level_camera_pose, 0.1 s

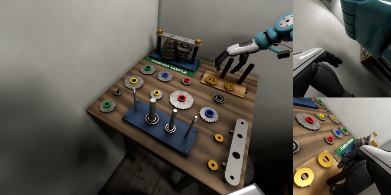R 349 377 482, -5 100 1, -93 -5 37, 42, tips 15 19 124, 24 76 126, 6 75 125. L -360 227 -131, 10 88 47, -20 48 -85, 96, tips 15 12 123, 21 -106 124, 4 -106 125. Base. Head -16 50. Camera 432, 0 76 65, 100 0 0
R587594370495600501407495537042t500500500i500500500m500500500 L410557217510588547480548415096t500500500i500500500m500500500 B500500500 E500500

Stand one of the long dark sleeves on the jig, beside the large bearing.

R587594370494600502407494537042
